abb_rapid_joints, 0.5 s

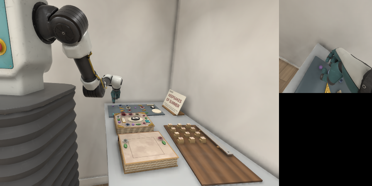R joints 35 2 62 13 -61 -18, 628 -219 39, 0 1 -100, 97 26 0, 11, tips 17 28 107, 18 66 108, 6 43 74, -10 41 66, -22 39 59. Torso joints 462. Base. Camera -509 -427 398, 97 0 -23, 1 -100 5
MoveAbsJ [35.0,2.0,61.9,12.5,-61.3,-17.9], vmax, fine, tool0;
g_MoveTo 11.0;
Set_thumb [17.5,28.4,106.5];
Set_index [17.7,65.6,108.0];
Set_middle [6.3,43.2,74.0];
Set_ring [-10.1,40.6,65.8];
Set_little [-21.6,38.9,59.0];
Set_torso [462.3];
Set_base [0.0,0.0,0.0];

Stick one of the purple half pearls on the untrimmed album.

MoveAbsJ [34.9,1.9,60.8,12.7,-60.0,-18.2], vmax, fine, tool0;
g_MoveTo 11.3;
Set_thumb [17.3,27.9,106.6];
Set_index [17.7,65.5,108.0];
Set_middle [6.3,43.2,74.1];
Set_ring [-9.6,40.1,65.3];
Set_little [-21.3,38.9,59.1];
